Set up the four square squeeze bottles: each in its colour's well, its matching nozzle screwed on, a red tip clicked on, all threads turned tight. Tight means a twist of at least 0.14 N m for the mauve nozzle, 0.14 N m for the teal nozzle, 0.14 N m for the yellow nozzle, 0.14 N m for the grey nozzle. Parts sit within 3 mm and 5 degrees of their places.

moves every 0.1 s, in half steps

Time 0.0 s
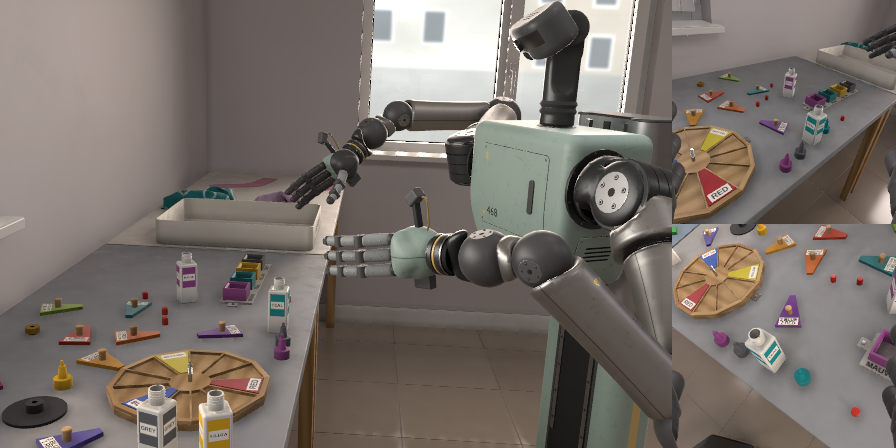C513 R490575648441560446442515580126t500425645i523574647m500574647r477574647e609529702 L517570520437516576576496565126t500576645i523426647m500426647r477426647e618605448

R503498499 L503498499
R503496499 L503496499
R503488499e500490500 L503488499e500490500
R503476499e500478500 L502476501e502478501
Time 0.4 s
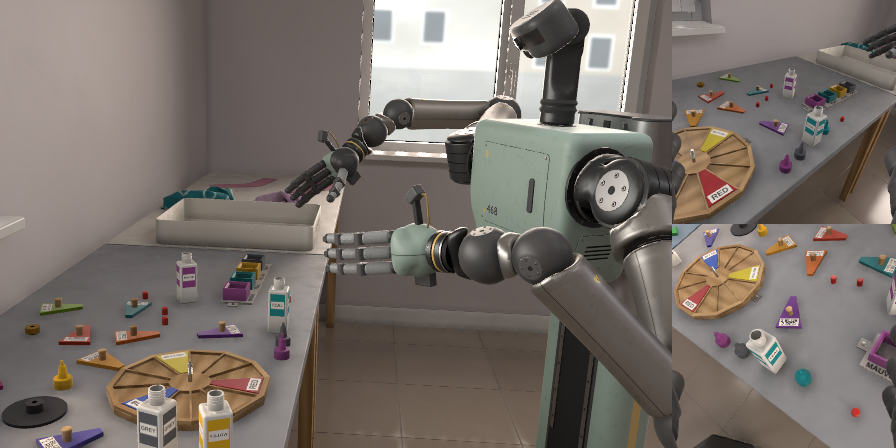C513 R490573648441560446442515580126t500425645i523574647m500574647r477574647e609528702 L517568520437516576576496565126t500576645i523426647m500426647r477426647e618604448

R502466501e500466500 L502466501e502468501
R503460499e500460500 L504460500e500462500
R503450499e501458498 L503452499e496456498
R503448499e503458499 L503448499e495454497
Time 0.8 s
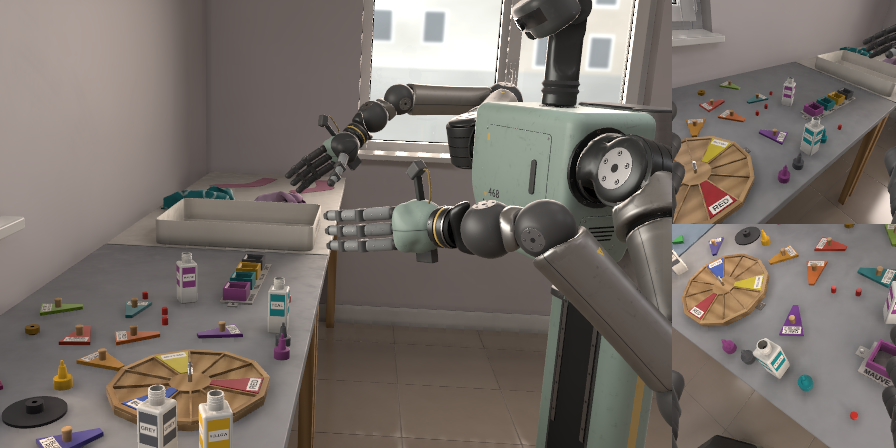C513 R490564648441560446442515580126t500425645i523574647m500574647r477574647e609520702 L517559520437516576576496565126t500576645i523426647m500426647r477426647e617595448

R502452501e501458498 L503452499e496456498
R502456501e501458498 L503456499e498458499
R504460500e500460500 L503460499e502462501
R504460500e500460500 L504460500e502460501
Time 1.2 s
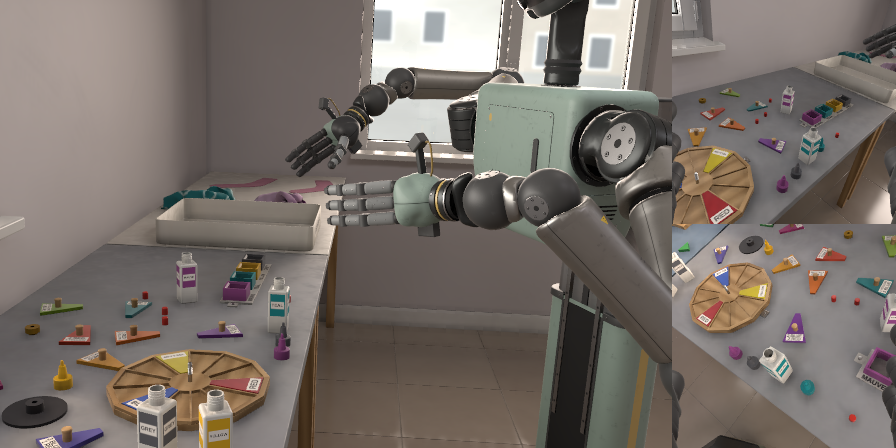C513 R490554648441560446442515580126t500425645i523574647m500574647r477574647e609511702 L517549520437516576576496565126t500576645i523426647m500426647r477426647e617586448

R503458499e500460500 L504458502e502460501
R503456499e500458500 L502456501e500458500
R503456499e500458500 L503456499e500458500
R502456501e500458500 L503456499e500458500
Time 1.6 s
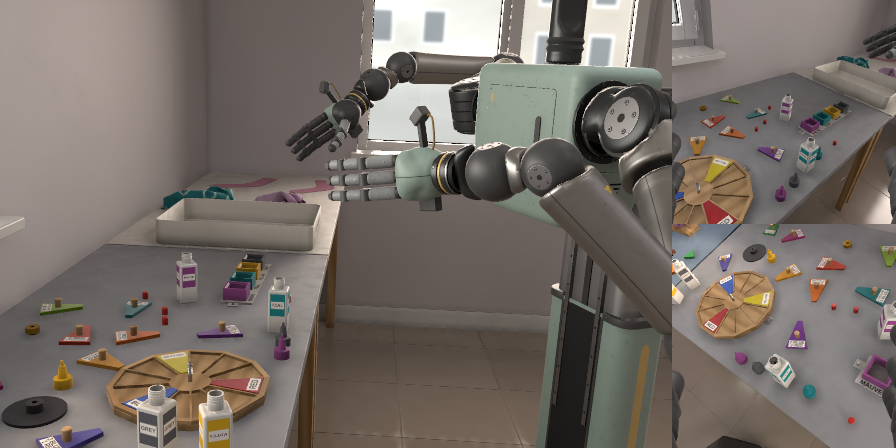C513 R490545648441560446442515580126t500425645i523574647m500574647r477574647e609501702 L517540520437516576576496565126t500576645i523426647m500426647r477426647e617577448

R502458501e500458500 L503458499e500458500
R503458499e500460500 L503458499e500460500
R503458499e500460500 L503460499e502460501
R503458499e500458500 L503458499e502460501
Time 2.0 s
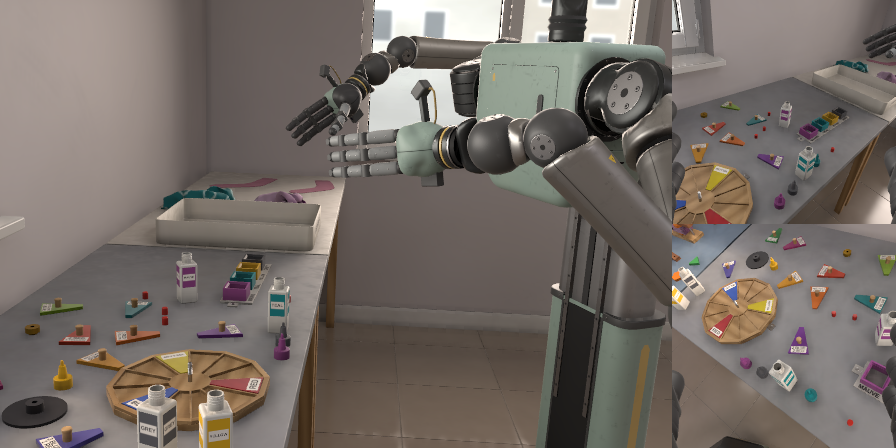C513 R490536648441560446442515580126t500425645i523574647m500574647r477574647e609492702 L517531520437516576576496565126t500576645i523426647m500426647r477426647e617567448

R503458499e500458500 L504458500e502458501
R504458500e500460500 L504458500e500458500
R504458500e500460500 L503458499e500460500
R503460499e500460500 L503460499e502462501
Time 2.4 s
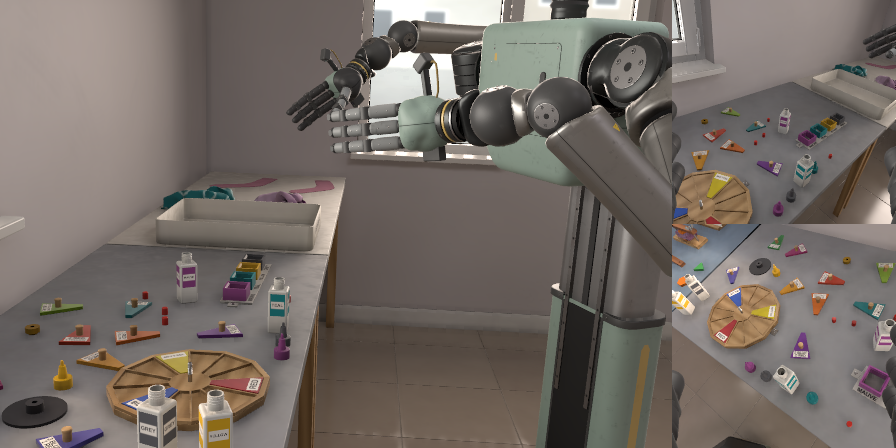C513 R490528648441560446442515580126t500425645i523574647m500574647r477574647e609483702 L517523520437516576576496565126t500576645i523426647m500426647r477426647e617558448

R503466499e500462500 L502466501e505464503
R503476499e499468502 L502478501e508472507
R503486499 L503488499
hold
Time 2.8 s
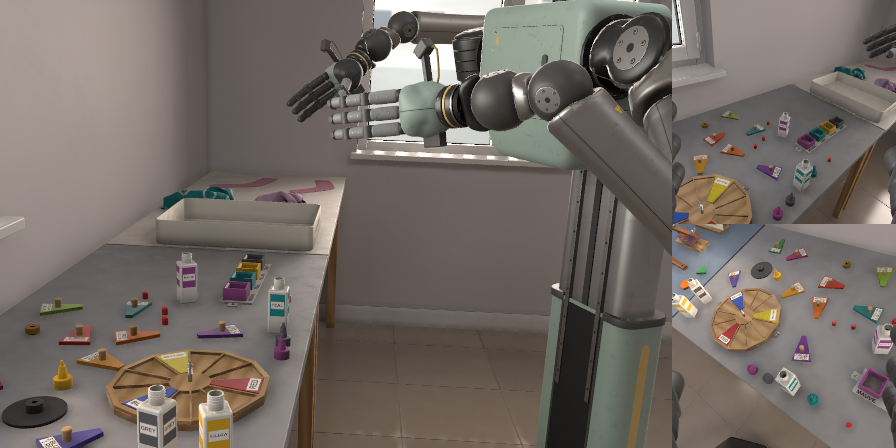C513 R490523648441560446442515580126t500425645i523574647m500574647r477574647e609476702 L517518520437516576576496565126t500576645i523426647m500426647r477426647e618552449

hold
hold
hold
R492514498500506496500t500502500i500498500m500498500r500498500
R480536494499512490500t500505500i500495500m500495500r500495500
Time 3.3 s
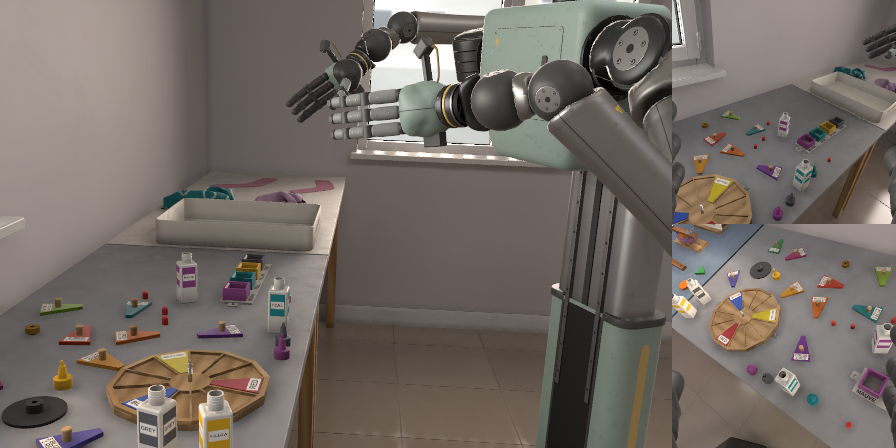C513 R489524648441561447444516581126t500425645i523573647m500573647r477573647e607477703 L517518520437516576576496565126t500576645i523426647m500426647r477426647e618552448

R465566485499518481500t500508500i500492500m500492500r500492500
R454588480499524477500t500510500i500490500m500490500r500490500
R456602476500528475500t500510500i500489500m500489500r500489500
R465606472504530475500t500508500i500489500m500489500r500489500
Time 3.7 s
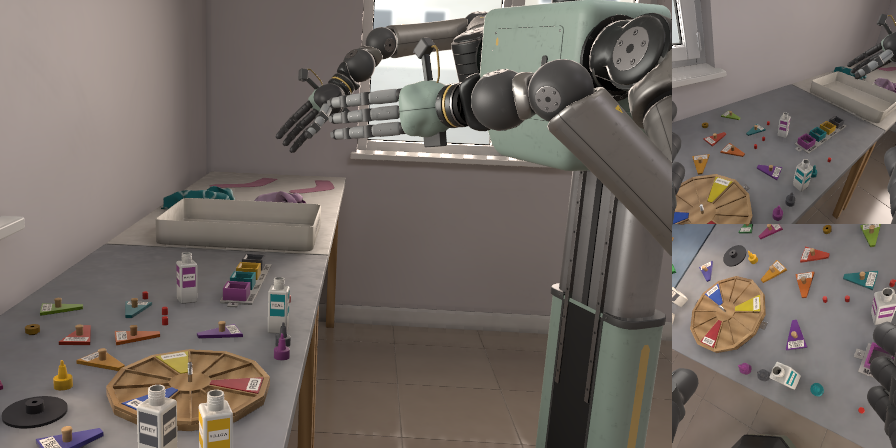C513 R480543644444570456461525589109t500435646i523562647m500562647r477562647e588477707 L517518520437516576576496565126t500576645i523426647m500426647r477426647e618552448

R476608469508530477500t500507499i500489499m500489499r500489499e383526507 L504498500
R484608466511528479500t500506499i500489499m500489499r500489499e383538503
R494608465514526483500t500506500i500489500m500489500r500489500e382540491
R501610460515526485500t500507499i500489500m500489500r500489500
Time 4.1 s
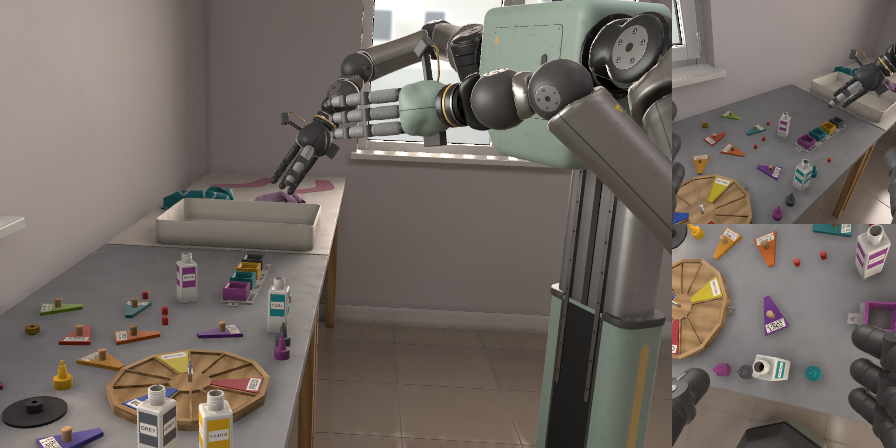C513 R475565639448580470482524595091t500442645i523550646m500550646r477550646e562484708 L517518520437516576576496565126t500576645i523426647m500426647r477426647e618552448

R508608456517524489500t500509499i500489500m500489500r500489500
R513604450521522495500t500510500i500495500m500495500r500495500
R525602445522520501500t500510500i500495500m500495500r500495500e380582444
R533594438521516507500t500510500i500496500m500496500r500496500e389588429
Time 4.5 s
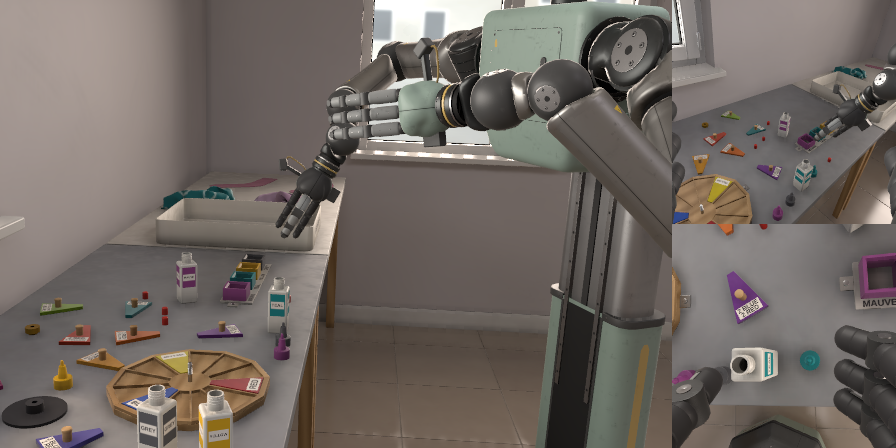C513 R477592627450586493502510599070t500452645i523540646m500540646r477540646e536499700 L517518520437516576576496565126t500576645i523426647m500426647r477426647e618553448

R532574436517510514500t500510500e407586425
R533556438514506517500t500503500i500496500m500496500r500496500
R525532454509502514500t500517498i500489499m500489499r500489499
R516516470504500509500t500502500i500499500m500499500r500499500
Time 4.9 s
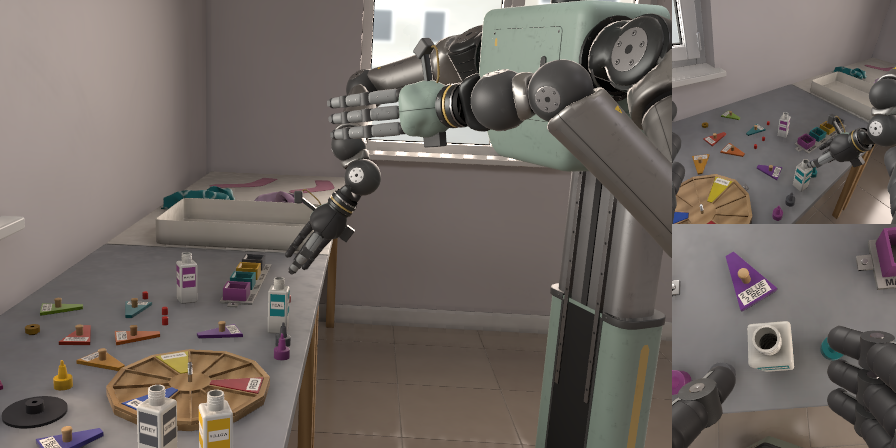C513 R483605614441581504507501600056t500460645i523534646m500534646r477534646e520516685 L517518520437516576576496565126t500576645i523426647m500426647r477426647e618553448

R510508490t500506500i500499500m500499500r500499500
Rt500497501i500505501m500505501r500505501
hold
hold
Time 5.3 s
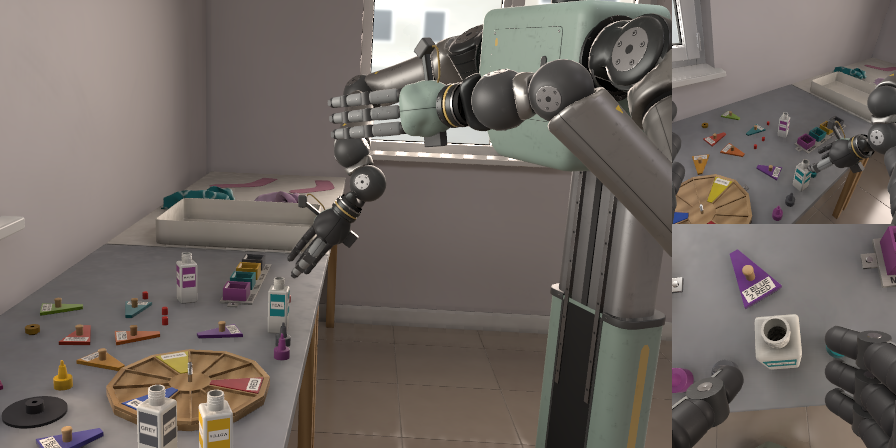C513 R484606612440580504507500600052t500464645i523534647m500534647r477534647e519518683 L517518520437516576576496565126t500576645i523426647m500426647r477426647e618553448

Ri500501500m500501500r500501500
hold
R503496499
hold
hold
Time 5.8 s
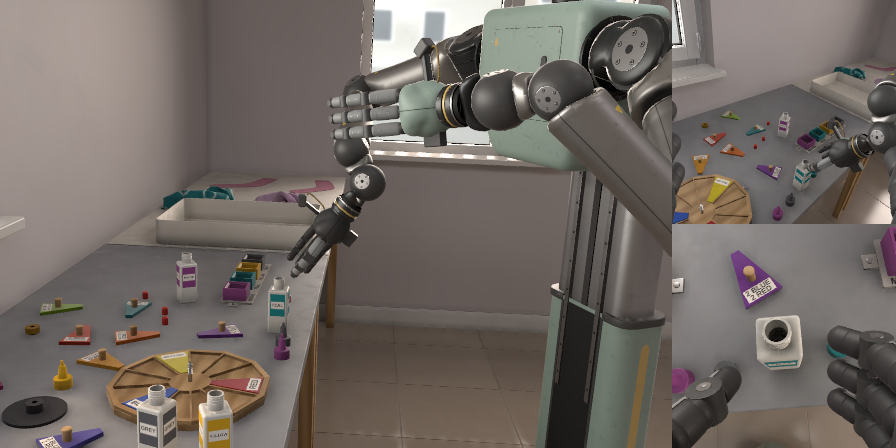C513 R484606612440580504507500600055t500463645i523536647m500536647r477536647e519518683 L517518520437516576576496565126t500576645i523426647m500426647r477426647e618553448

hold
R492514498
R481532497501500503500
R471546498
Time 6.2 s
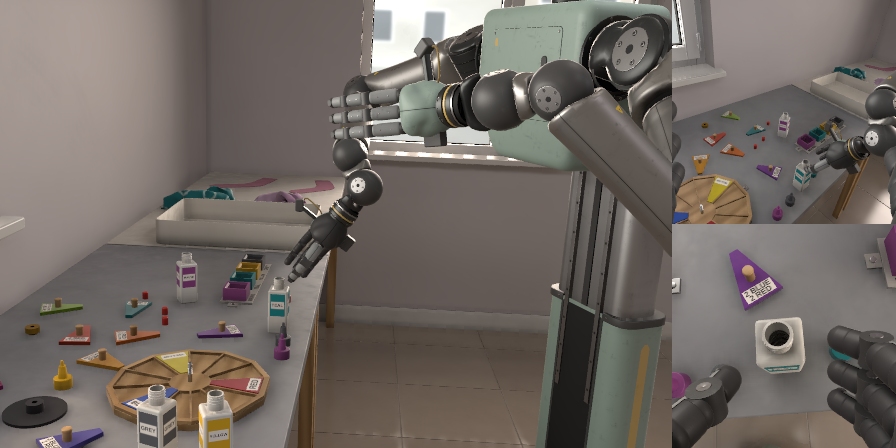C513 R482610612439579505507499600055t500463645i523536647m500536647r477536647e519518683 L517518520437516576576496565126t500576645i523426647m500426647r477426647e618553448

R469552499499498502500
R470548500499498502500
R478538499
R487526500
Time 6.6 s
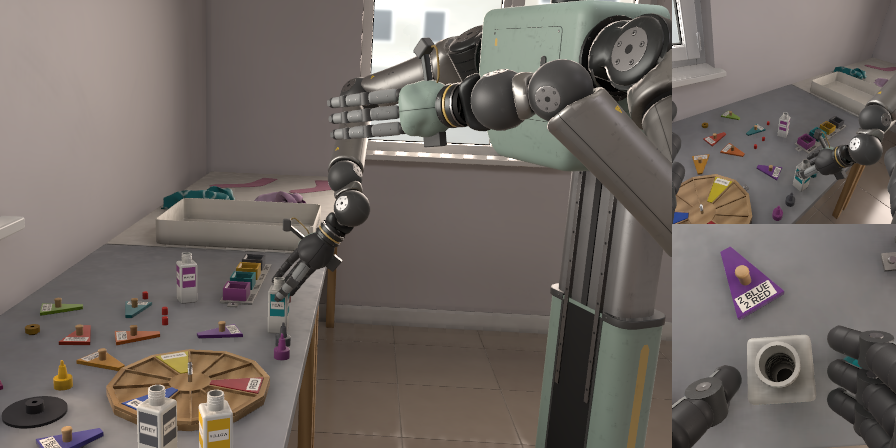C513 R475620612439579505506499600055t500463645i523536647m500536647r477536647e517520680 L517518520437516576576496565126t500576645i523426647m500426647r477426647e618553448

R495516502
R499506502
hold
hold
Rt500502500i500498500m500498500r500498500
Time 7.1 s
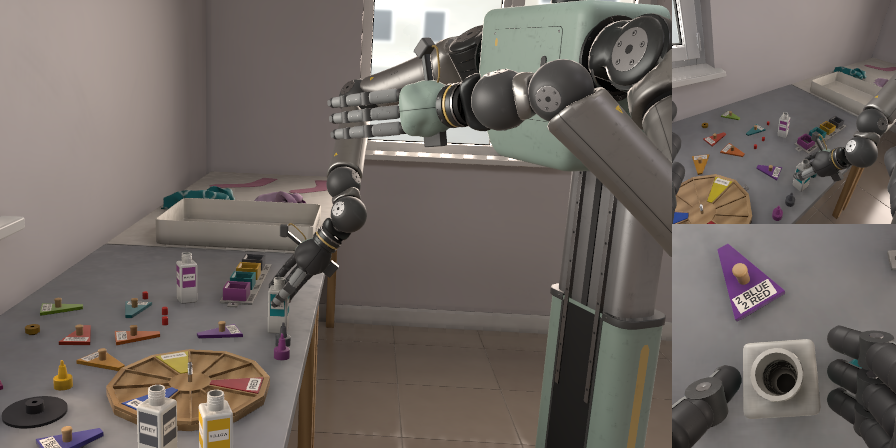C513 R474623612439579504506499600055t500463645i523536647m500536647r477536647e517521680 L517518520437516576576496565126t500576645i523426647m500426647r477426647e618553448

Rt500505500i500495500m500495500r500495500
hold
Rt500506500i500494500m500494500r500494500
Rt500506500i500494500m500494500r500494500
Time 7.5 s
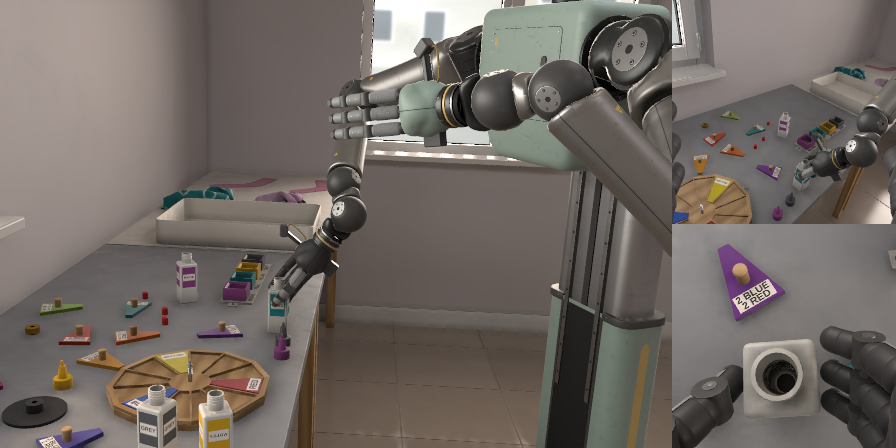C513 R474623612439579504506500600045t500468645i523530647m500530647r477530647e517521680 L517518520437516576576496565126t500576645i523426647m500426647r477426647e618553448

Rt500506500i500494500m500494500r500494500
Rt500506500i500494500m500494500r500494500
Rt500501500i500494500m500494500r500494500
Rt500506498i500498499m500498499r500498499
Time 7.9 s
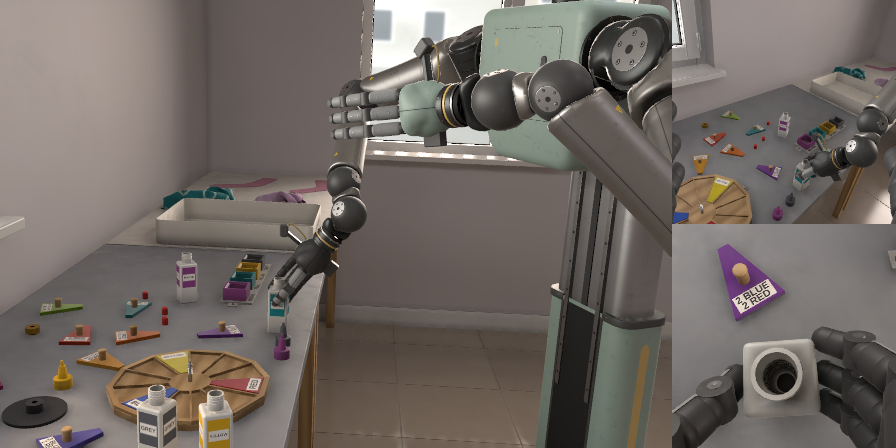C513 R474623612439579504506499600039t500469646i523526647m500526647r477526647e517521680 L517518520437516576576496565126t500576645i523426647m500426647r477426647e618553448

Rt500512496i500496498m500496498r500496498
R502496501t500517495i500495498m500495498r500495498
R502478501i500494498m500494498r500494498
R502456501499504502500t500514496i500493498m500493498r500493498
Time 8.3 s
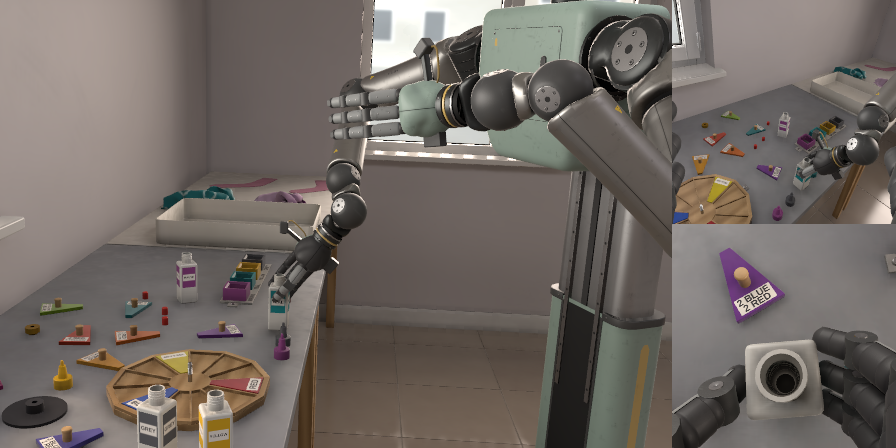C513 R474620612439579504507500600037t500472645i523527647m500527647r477527647e517520680 L517518520437516576576496565126t500576645i523426647m500426647r477426647e618553448

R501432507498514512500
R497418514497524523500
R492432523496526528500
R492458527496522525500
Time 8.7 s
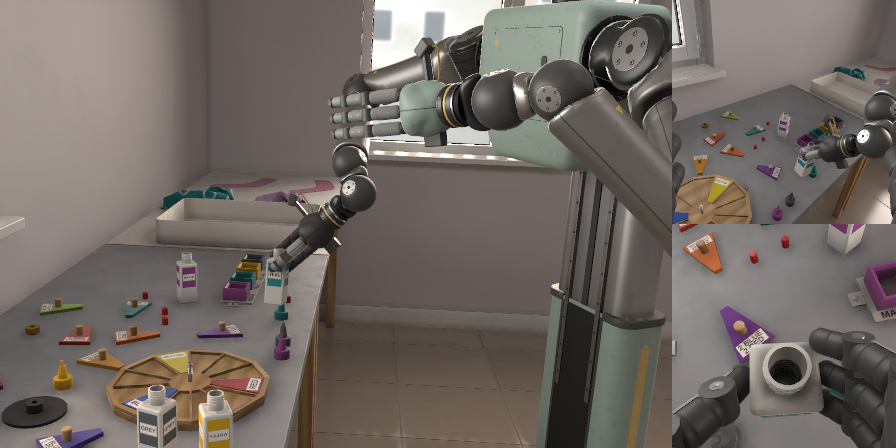C513 R473605616428568513522505597037t500472645i523524646m500527646r477526646e519517683 L517518520437516576576496565126t500576645i523426647m500426647r477426647e618553448

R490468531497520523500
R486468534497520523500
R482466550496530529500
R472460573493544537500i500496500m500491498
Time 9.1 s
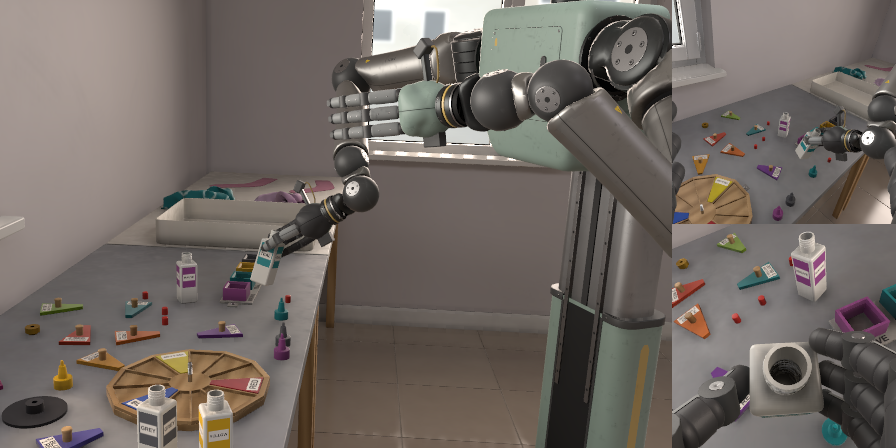C513 R469598624420555523536513592037t500472645i523524646m500527646r477526646e512508679 L517518520437516576576496565126t500576645i523426647m500426647r477426647e618553448

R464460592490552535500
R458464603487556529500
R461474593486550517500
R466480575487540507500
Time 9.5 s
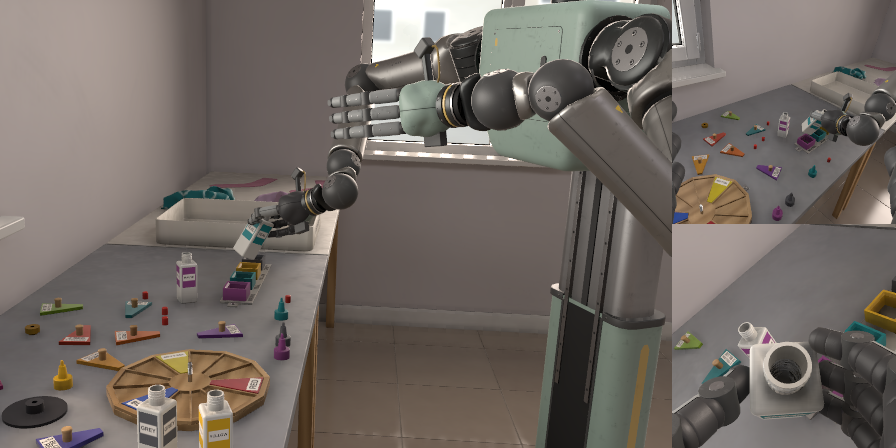C513 R460590647427543553567532567037t500472645i523524646m500527647r477526646e520511686 L517518520437516576576496565126t500576645i523426647m500426647r477426647e618553448

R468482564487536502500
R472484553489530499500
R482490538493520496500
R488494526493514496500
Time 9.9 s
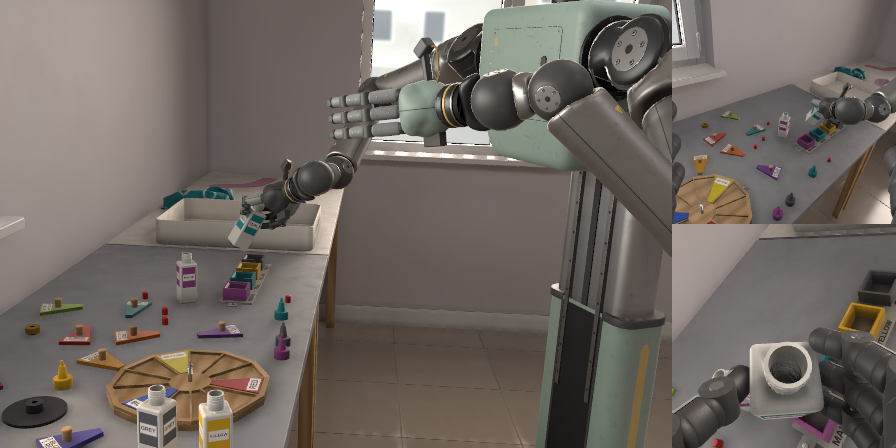C513 R455588658440549563580534550037t500472645i523524646m500527647r477526646e528519690 L517518520437516576576496565126t500576645i523426647m500426647r477426647e618553448

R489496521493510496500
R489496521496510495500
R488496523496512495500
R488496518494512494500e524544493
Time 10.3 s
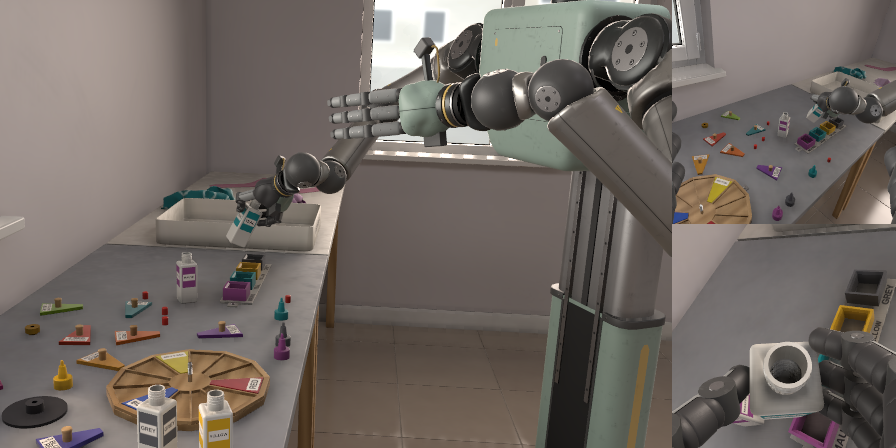C513 R453588663448555565585533541037t500472645i523524646m500527647r477526646e531526689 L517518520437516576576496565126t500576645i523426647m500426647r477426647e618553448

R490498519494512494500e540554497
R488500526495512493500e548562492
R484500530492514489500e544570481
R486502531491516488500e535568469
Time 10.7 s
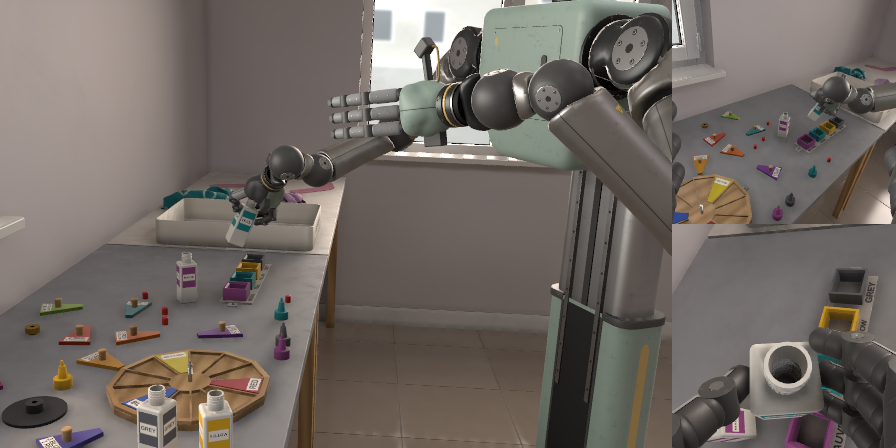C513 R450590669460563567592528529037t500472645i523524646m500527647r477526646e541540687 L517518520437516576576496565126t500576645i523426647m500426647r477426647e618552448

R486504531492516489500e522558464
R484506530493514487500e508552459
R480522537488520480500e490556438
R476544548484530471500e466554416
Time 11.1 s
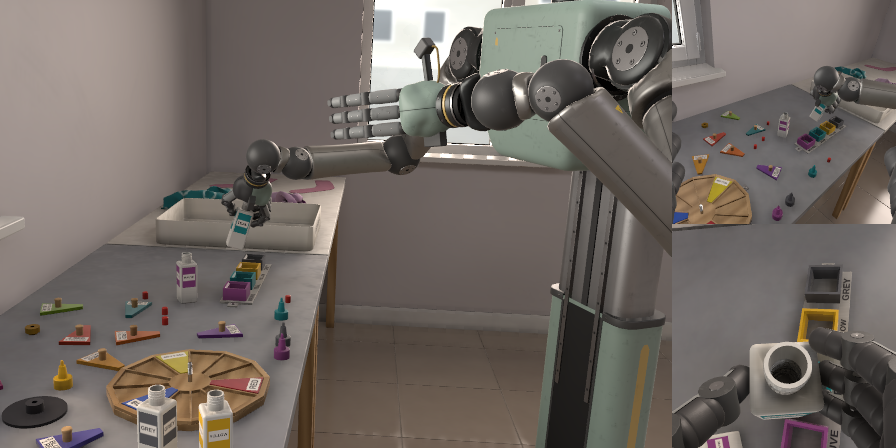C513 R447595677480573565598516513037t500472645i523524646m500527647r477526646e543553677 L517518520437516576576496565126t500576645i523426647m500426647r477426647e618552448

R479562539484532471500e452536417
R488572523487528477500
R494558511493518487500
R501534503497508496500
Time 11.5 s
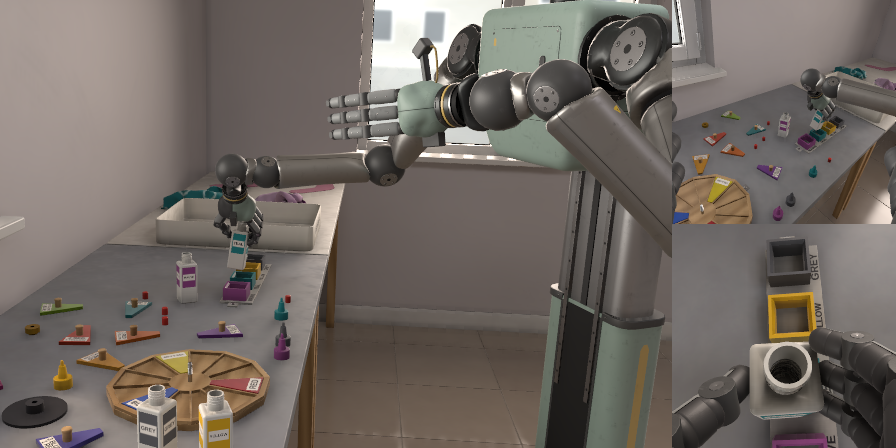C513 R445609681503580560600501495037t500472645i523524646m500527647r477526646e533558663 L516518520437516576576496565126t500576645i523426647m500426647r477426647e618552448

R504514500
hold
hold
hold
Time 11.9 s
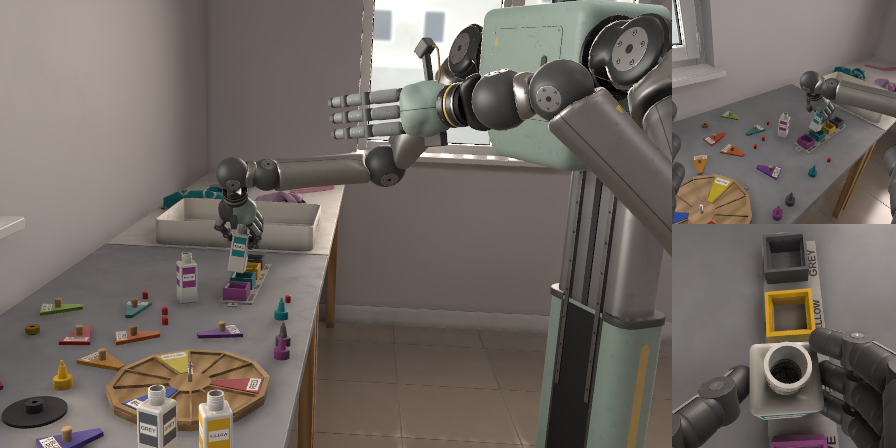C513 R445610681502580560600501495037t500472645i523524646m500527647r477526646e533558662 L517518520437516576576496565126t500576645i523426647m500426647r477426647e618552448

R504508497
R505520496501502498500
R506530497500502496500
R504532497
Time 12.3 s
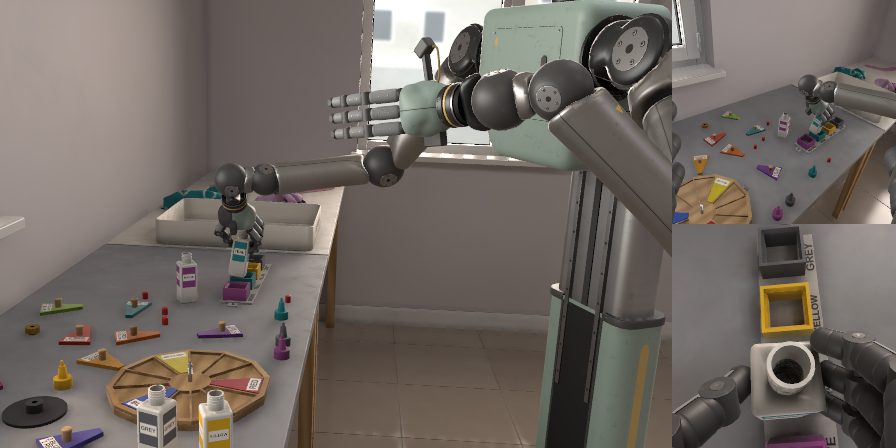C513 R446614681505580560600499493037t500473644i523526646m500528647r477526646e532558661 L517518520437516576576496565126t500576645i523426647m500426647r477426647e618552448

R504542497499500497500
R503550499i500493498m500492498
R502542501i500489497r500494499
R502526501
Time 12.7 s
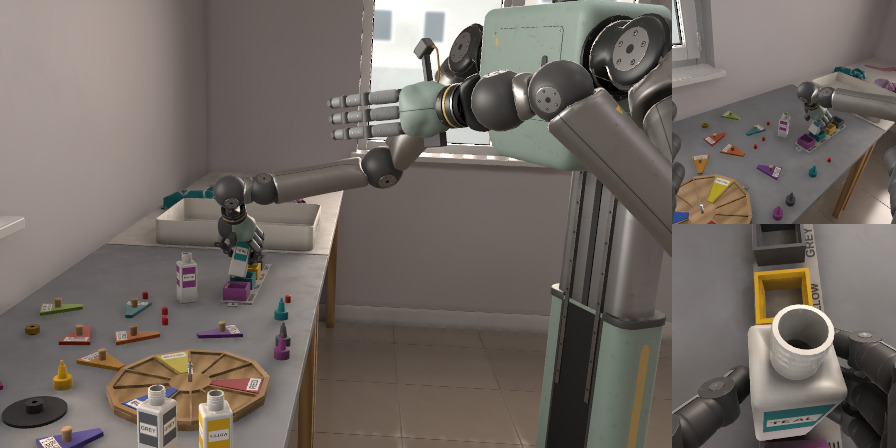C513 R446620680505580560600499493037t500473644i523529647m500528647r477526646e531558659 L517518520437516576576496565126t500576645i523426647m500426647r477426647e618553448

hold
hold
hold
hold
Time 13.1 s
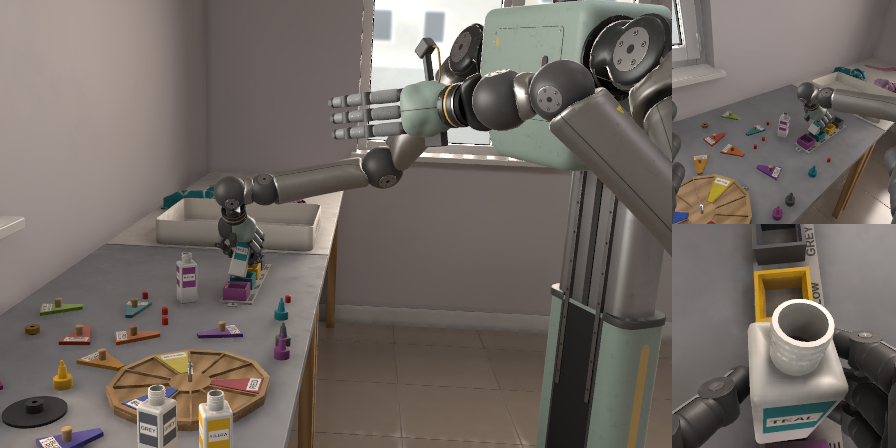C513 R446621680505580560600499493037t500473644i523529647m500528646r477526646e531558658 L517518520437516576576496565126t500576645i523426647m500426647r477426647e618552448

R503490499
R503470499502500496500
R502456501514502491500
R503454499525504486500
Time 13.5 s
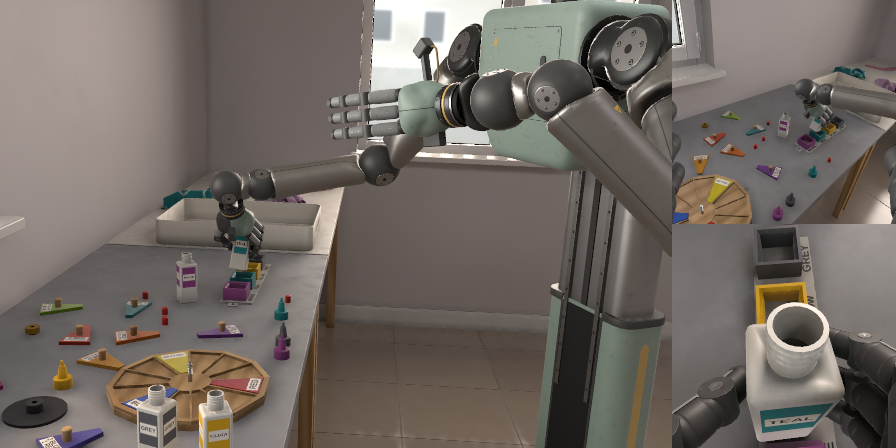C513 R446615680509575566600495493038t500472644i523529647m500527646r477526646e530557660 L517518520437516576576496565126t500576645i523426647m500426647r477426647e618552448

R503468499525504488500
R502482501516502491500
R503492504510502494500
R503496504506502497500
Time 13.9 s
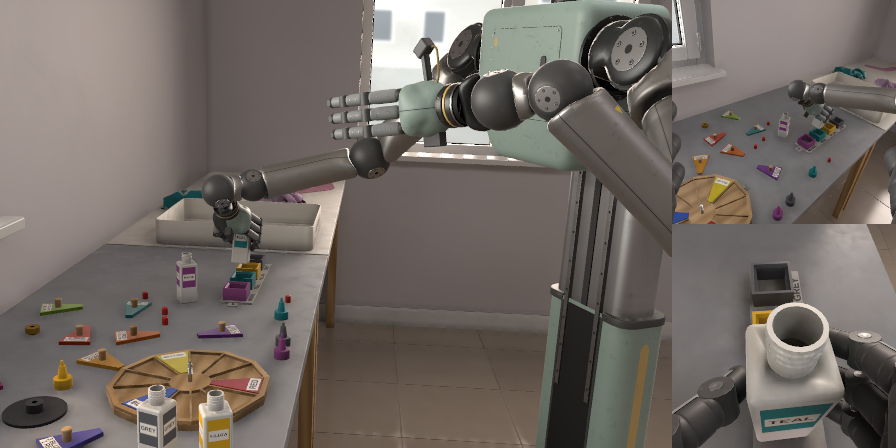C513 R446611681514566573599490490038t500472644i523529647m500527646r477526646e524553659 L517518520437516576576496565126t500576645i523426647m500426647r477426647e618552448

R504498505505502498500
R504498502504500497500
R504498502504500497500
R502502501505500498500
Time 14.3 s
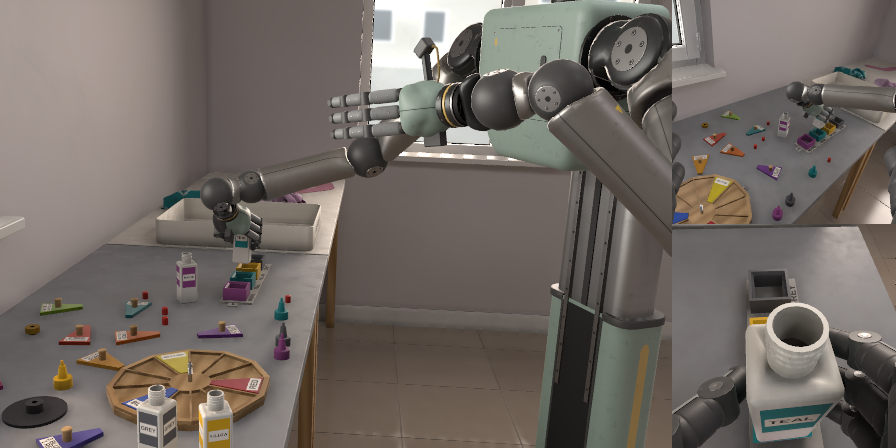C513 R446611682516563576599488489038t500472644i523529647m500527646r477526646e523552658 L517518520437516576576496565126t500576645i523426647m500426647r477426647e618552448

R504504502509502496500
R504508502510502494500
R502518501514502491500
R503528499516502491500
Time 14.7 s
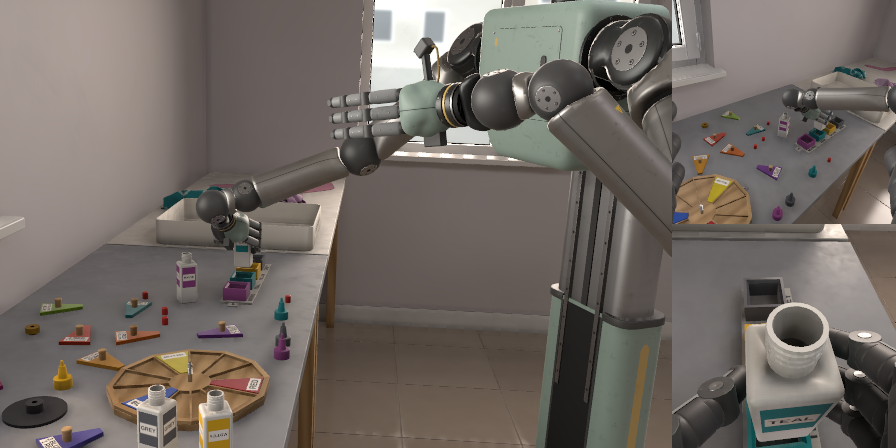C513 R446615682521555581598483486038t500472644i523529647m500527646r477526646e518550653 L517518520437516576576496565126t500576645i523426647m500426647r477426647e618552448

R501528498512502495500
R502522501
R504512502e488492484
hold
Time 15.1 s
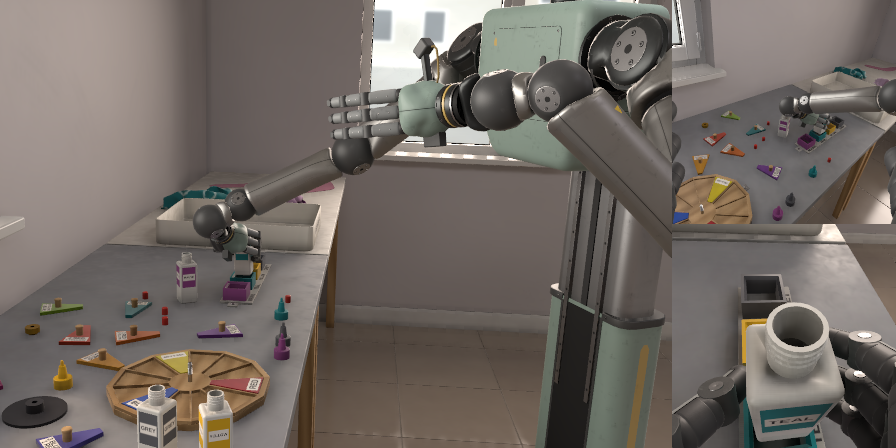C513 R446619682522551583597482485038t500472644i523529647m500527646r477526646e514549647 L517518520437516576576496565126t500576645i523426647m500426647r477426647e618552448

R503498499
hold
hold
R504500497497498505500
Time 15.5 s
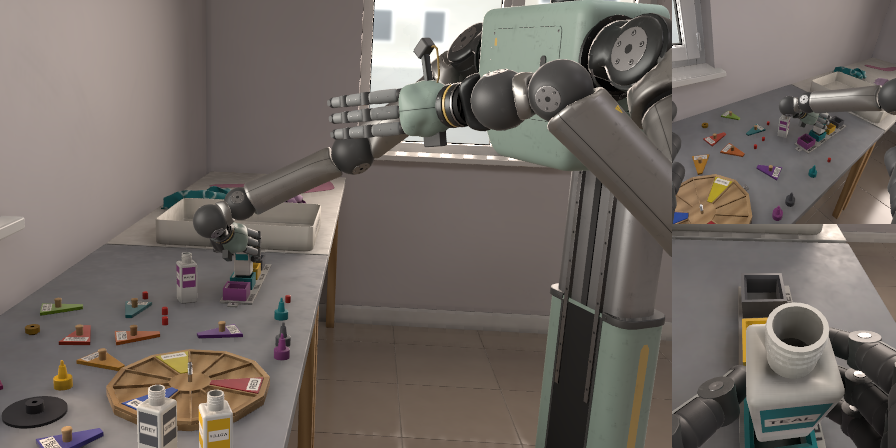C513 R446619682522552583597483485038t500472644i523529647m500527646r477526646e514548646 L517518520437516576576496565126t500576645i523426647m500426647r477426647e618552448

R505500496495498509500
R505504498496498507500
R504508502
R502518501
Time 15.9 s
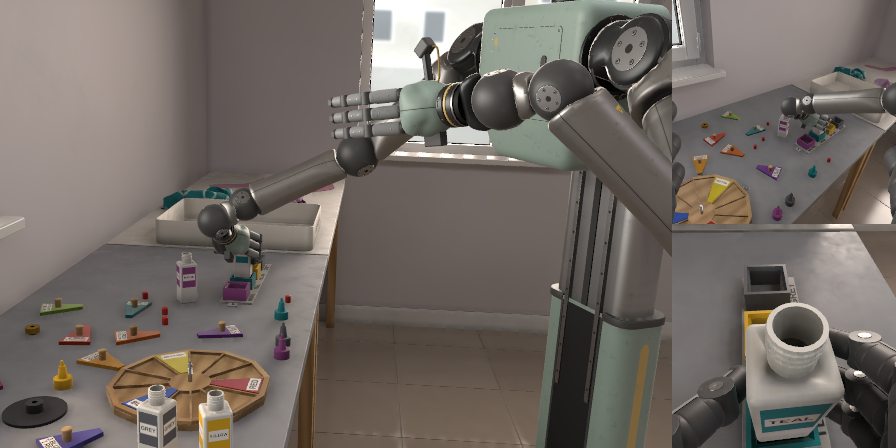C513 R446621682518554582598487487038t500472644i523529647m500527646r477526646e516550649 L517518520437516576576496565126t500576645i523426647m500426647r477426647e618552448

R501522498i500490498m500493499
R501522498
R503520499
R504514502
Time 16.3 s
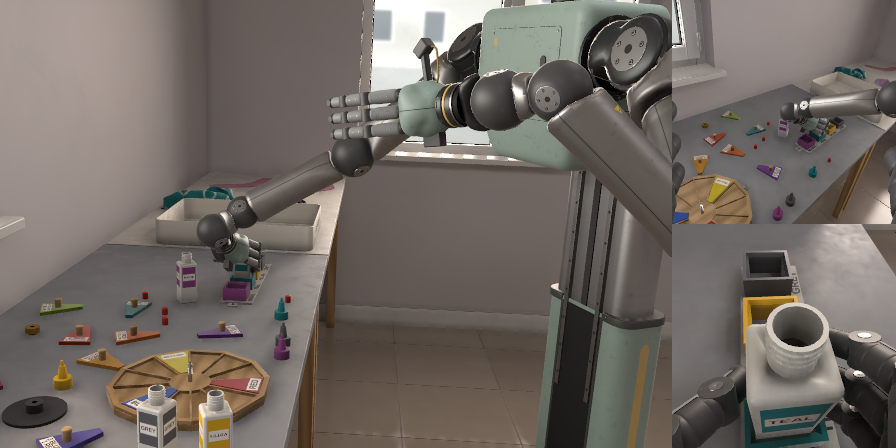C513 R446627681519554582598486486038t500472644i523529647m500527646r477526646e514550644 L517518520437516576576496565126t500576645i523426647m500426647r477426647e618552448

R504508502
hold
R503500499
hold
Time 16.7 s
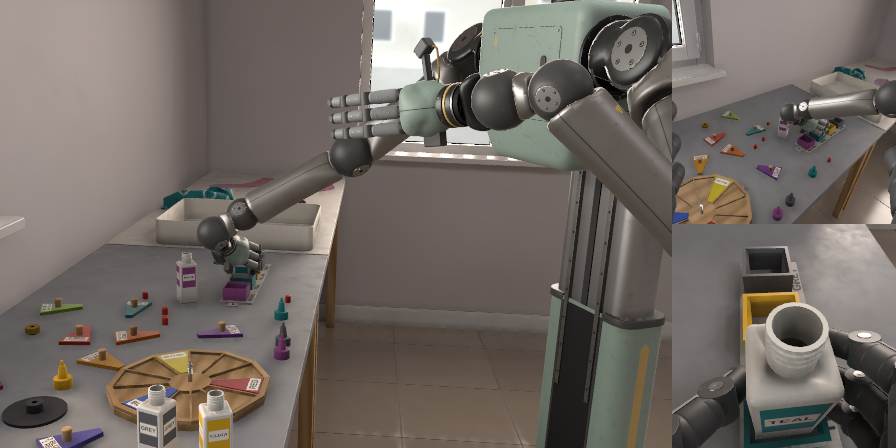C513 R446628682519554582598487487038t500472644i523528647m500527646r477526646e513549642 L517518520437516576576496565126t500576645i523426647m500426647r477426647e618552448

hold
Rt500510497i500493499m500495499r500495499
Rt500504500i500498500m500498500r500498500
Rt500499500i500501500m500501500r500501500
hold
Rt500499500i500501500m500501500r500501500
Ri500501500m500501500r500501500
R503496499t500497500i500503500m500503500r500503500
Rt500493500i500506500m500506500r500508500
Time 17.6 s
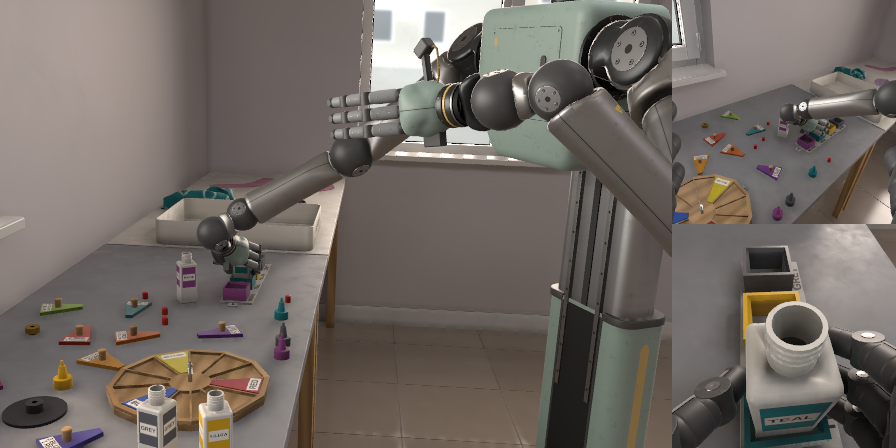C513 R446628681519554582598487487044t500469645i523531647m500530647r477529647e513549642 L517518520437516576576496565126t500576645i523426647m500426647r477426647e618552448

Rt500492500i500506500m500506500
Rt500494500i500504500m500505500r500506500
Rt500497500
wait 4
R504498500
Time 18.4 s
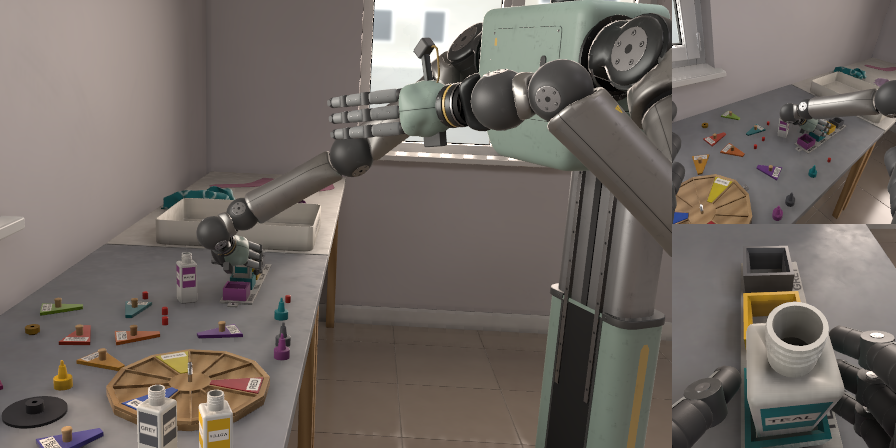C513 R446628681519554582598487487055t500463645i523536647m500536647r477536646e513549642 L517518520437516576576496565126t500576645i523426647m500426647r477426647e618552448

R507496499
hold
hold
hold
hold
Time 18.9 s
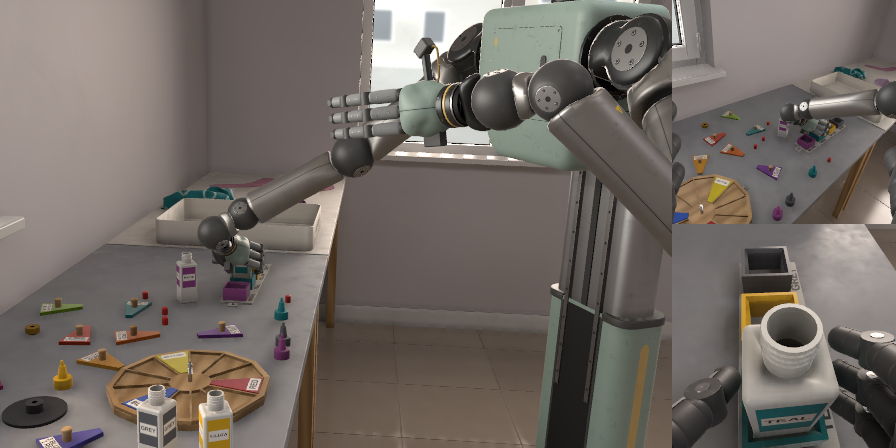C513 R447628681519554582598487487055t500463645i523536647m500536647r477536646e513550643 L517518520437516576576496565126t500576645i523426647m500426647r477426647e618552448

R502484492 L509498491
R501466482 L518498483
R499442468497492501500 L531498471
R497424455495482502500 L542498459
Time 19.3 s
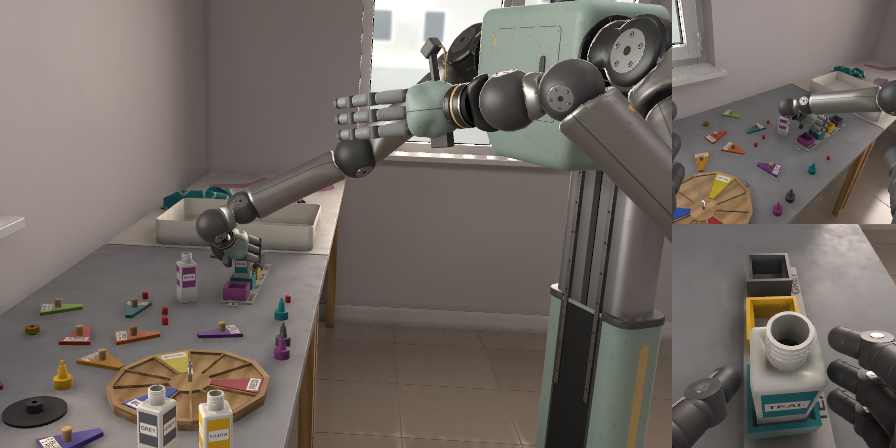C513 R445621677516555582599487489055t500463645i523536647m500536647r477536646e517551649 L520518516437516576576496565126t500576645i523426647m500426647r477426647e623551448

R496416444492470502500 L553498449
R496418432491456504500e540516544 L556500442
R493424424491448504500e540514535 L558500438
R491434420488446505500 L558500438
